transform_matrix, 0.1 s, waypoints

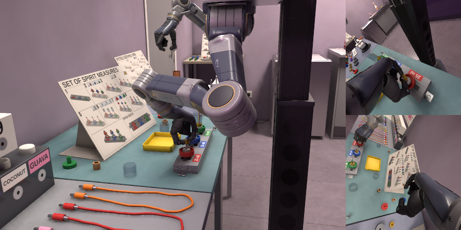R 392 -270 313, 0 0 -100, 50 86 0, 17, tips 17 24 106, 17 70 107, 6 44 74, -10 40 66, -21 39 60. L 205 202 72, -9 5 -99, 48 88 0, 8, tips 18 -30 107, 18 -62 108, 7 -45 62, -11 -42 56, -22 -42 51. Base. Camera -16 1117 447, 26 -92 -28, -96 -26 -4
right matrix: -0.864 0.503 -0.003 0.392 0.503 0.864 0.002 -0.270 0.004 0.000 -1.000 0.313; gripper: 0.017; thumb: 0.017 0.024 0.106; index: 0.017 0.070 0.107; middle: 0.006 0.044 0.074; ring: -0.010 0.040 0.066; little: -0.021 0.039 0.060
left matrix: -0.872 0.481 -0.089 0.205 0.479 0.877 0.048 0.202 0.101 -0.001 -0.995 0.072; gripper: 0.008; thumb: 0.018 -0.030 0.107; index: 0.018 -0.062 0.108; middle: 0.007 -0.045 0.062; ring: -0.011 -0.042 0.056; little: -0.022 -0.042 0.051
base: 0.000 0.000 0.000

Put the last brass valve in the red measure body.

right gripper: 0.018; thumb: 0.017 0.024 0.107; index: 0.018 0.069 0.108; middle: 0.006 0.044 0.073; ring: -0.010 0.040 0.065; little: -0.021 0.039 0.059
left matrix: -0.875 0.476 -0.089 0.205 0.473 0.879 0.053 0.202 0.104 0.004 -0.995 0.064; gripper: 0.000; thumb: 0.018 -0.035 0.105; index: 0.019 -0.055 0.105; middle: 0.007 -0.044 0.063; ring: -0.011 -0.043 0.056; little: -0.022 -0.041 0.051
base: 0.001 -0.001 -0.001
